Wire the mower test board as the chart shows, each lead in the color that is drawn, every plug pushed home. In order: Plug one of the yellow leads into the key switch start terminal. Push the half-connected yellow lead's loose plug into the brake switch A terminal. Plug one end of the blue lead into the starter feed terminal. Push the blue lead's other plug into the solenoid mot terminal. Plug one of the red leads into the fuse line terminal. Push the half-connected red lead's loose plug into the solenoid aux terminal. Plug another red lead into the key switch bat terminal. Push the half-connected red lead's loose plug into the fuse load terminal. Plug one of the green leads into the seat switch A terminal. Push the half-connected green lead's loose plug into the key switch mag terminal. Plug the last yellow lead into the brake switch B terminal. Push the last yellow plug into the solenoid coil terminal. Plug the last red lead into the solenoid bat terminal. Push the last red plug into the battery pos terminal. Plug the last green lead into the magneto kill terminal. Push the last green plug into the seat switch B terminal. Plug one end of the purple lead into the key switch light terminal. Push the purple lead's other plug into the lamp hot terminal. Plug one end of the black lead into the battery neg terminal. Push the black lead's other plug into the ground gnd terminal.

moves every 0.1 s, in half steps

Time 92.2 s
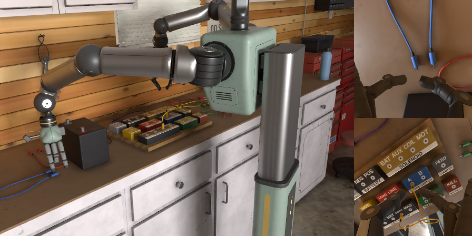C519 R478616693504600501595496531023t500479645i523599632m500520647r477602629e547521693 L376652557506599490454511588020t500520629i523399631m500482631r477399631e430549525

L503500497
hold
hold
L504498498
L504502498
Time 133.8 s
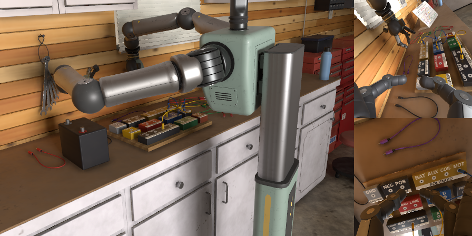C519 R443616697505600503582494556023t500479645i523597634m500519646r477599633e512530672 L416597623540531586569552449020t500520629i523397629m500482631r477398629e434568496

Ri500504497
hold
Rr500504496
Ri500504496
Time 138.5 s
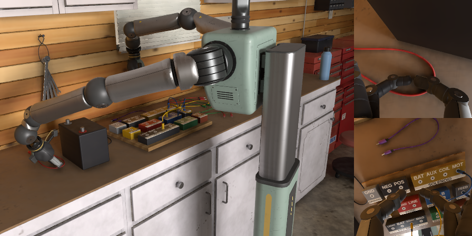C519 R444616698505600503583494556023t500479645i523602629m500519646r477598633e512530671 L368664579515580558582523448003t500510629i523401632m500490630r477398629e434575526

L517498452
L521500440
Rr500504496 L521500435t500502501
L522500433t500503501
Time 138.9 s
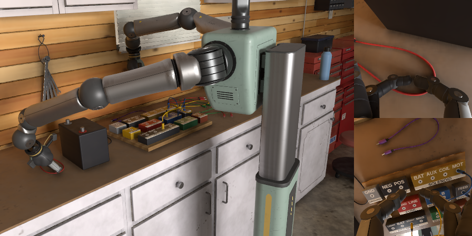C519 R444616698505600503583494556023t500479645i523602629m500519646r477599632e512530671 L370664567514580558582523448003t500510629i523401632m500490630r477398629e433573512

L523500434
L522500433
L520500433
Rr500504496 L520500433
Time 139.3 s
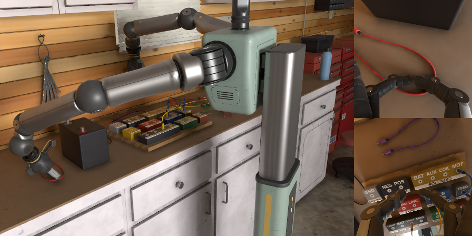C519 R444616698505600503583494556023t500479645i523602629m500519646r477598633e512530671 L373664553514580558582523448004t500511629i523401632m500490630r477398629e434571498

L520500433
L520500433
L521500435
Rr500504496 L521500435t500503501
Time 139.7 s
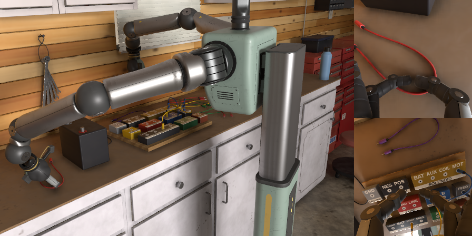C519 R444616697505600503583494556023t500479645i523602629m500519646r477598633e512530671 L377664539514580558582523448004t500511629i523401632m500490630r477398629e437569488

L520500433
L521500435
L519500436
Rr500504496 L518500443
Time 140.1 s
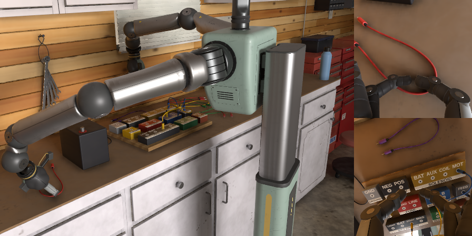C519 R444616697505600503583494556023t500479645i523602629m500519646r477598633e512530671 L380664525515580558582523448005t500512629i523401632m500490630r477398629e440568480

L515500453
L512502467t500501501
L509500479
Rr500504496 L506500489
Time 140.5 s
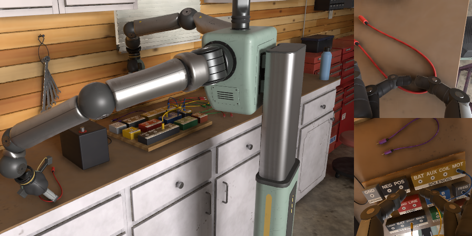C519 R444616697505600503583494556023t500479645i523602629m500519646r477598633e512530671 L382664518515580558582523448004t500512629i523401632m500490630r477398629e442568477

hold
hold
L504488500t500504502m500497501
Rr500504496 L503478503t500509501m500494500
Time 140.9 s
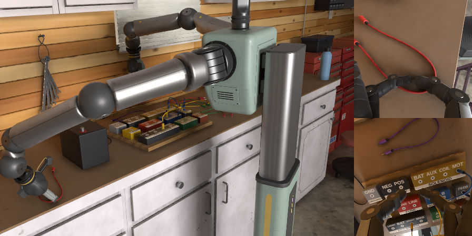C519 R444616698505600503583494556023t500479645i523602629m500519646r477597634e512530671 L382663517515580558582522448005t500512629i523401632m500490630r477398629e442567476

L503460507503500501500t500511501m500492500
L502446516500500500500t500506499
L498438527496494500500t500502499
Rr500504497 L497444540488488496500
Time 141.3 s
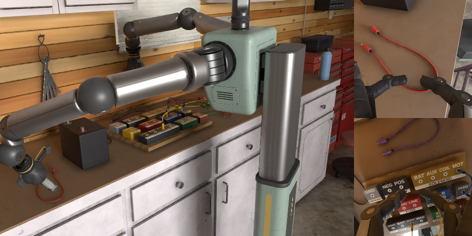C519 R444616697505600503583494556023t500479645i523602629m500519646r477597634e512530671 L381653520514581557583522449021t500521629i523401632m500482630r477398629e443562473

L494460559478476494500
L489476578469464493500
Rr500504496 L484492593463454494500
L480504605457448494500
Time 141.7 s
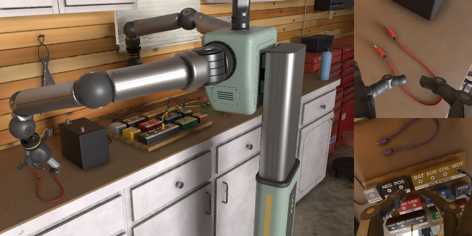C519 R444616697505600503583494556023t500479645i523602629m500519646r477600632e512530671 L378648536505591541595509469021t500520629i523400632m500482630r477398629e441560477

Rr500504497 L482508609456442498500e449494614
Rr500502498 L481508612458440502500
Rr500504497 L484506597464444506500
L487506585469452508500
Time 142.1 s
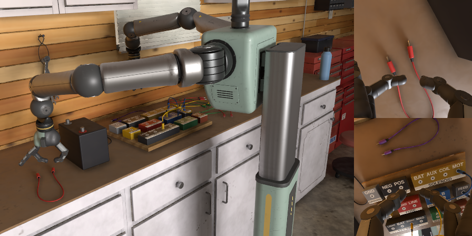C519 R444616698505600503583494556023t500479645i523602629m500519646r477601631e512529672 L373651556495599515600504505021t500520629i523400632m500482630r477398629e432559503

Rr500501499 L493502561477466507500
L498502538485478506500
Rr500501499 L500500515493488503500
hold
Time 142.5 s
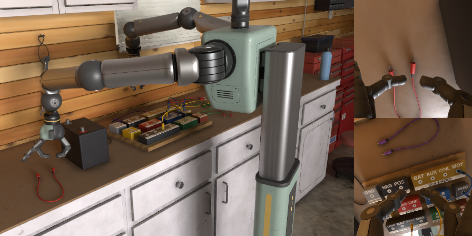C519 R444616698505600503583494556023t500479645i523602629m500519646r477601631e512529672 L371652568489599497595511528021t500520629i523400632m500482630r477398629e431560521

L504498498
hold
hold
L503506501
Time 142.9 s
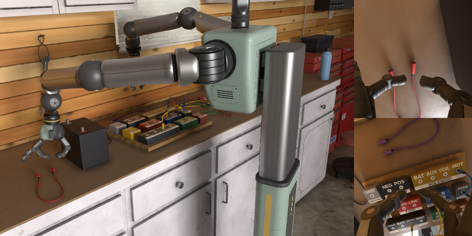C519 R444616697505600503583494556023t500479645i523602629m500519646r477601631e512529672 L371652567489599497595511528021t500520629i523400632m500482630r477398629e431560521

L500514500
L500526500
L500536500
L499542498
